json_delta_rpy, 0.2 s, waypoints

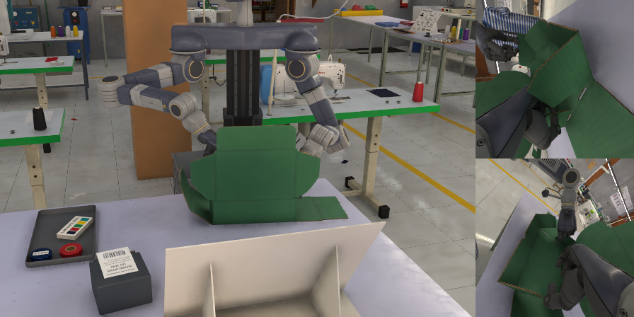R 470 -94 112, 17 -2 -99, 16 99 1, 21, tips 16 21 106, 17 71 107, 6 43 74, -10 40 66, -21 39 60. L 536 120 40, 68 3 -73, -5 100 0, 0, tips 17 -40 106, 19 -53 109, 6 -46 62, -10 -43 56, -22 -42 51. Base. Camera 1942 -94 732, -93 3 -36, 4 100 0

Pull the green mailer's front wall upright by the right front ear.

{"right": {"position": {"x": -14.7, "y": -27.8, "z": -5.4}, "rotation": {"roll": -0.9, "pitch": -2.3, "yaw": 11.0}, "grip": 0.17, "thumb": {"thumb_x": 1.0, "thumb_y": 4.0, "thumb_z": 0.0}, "index": {"index_x": 1.0, "index_y": -4.0, "index_z": 0.0}, "middle": {"middle_x": 1.0, "middle_y": 0.0, "middle_z": 0.2}, "ring": {"ring_x": 0.0, "ring_y": 0.0, "ring_z": 1.2}, "little": {"little_x": -0.1, "little_y": 0.1, "little_z": 0.0}}, "left": {"position": {"x": -0.7, "y": -0.6, "z": -2.6}, "rotation": {"roll": 0.1, "pitch": 0.3, "yaw": -0.1}, "thumb": {"thumb_x": 4.2, "thumb_y": -16.1, "thumb_z": -10.0}, "index": {"index_x": 3.1, "index_y": 16.0, "index_z": -12.9}, "middle": {"middle_x": 0.0, "middle_y": 1.2, "middle_z": 0.4}, "ring": {"ring_x": -0.3, "ring_y": 0.5, "ring_z": -0.1}, "little": {"little_x": 0.6, "little_y": 0.8, "little_z": 0.4}}, "base": {"forward": 0.0, "left": -0.1, "turn_left": 0.0}}
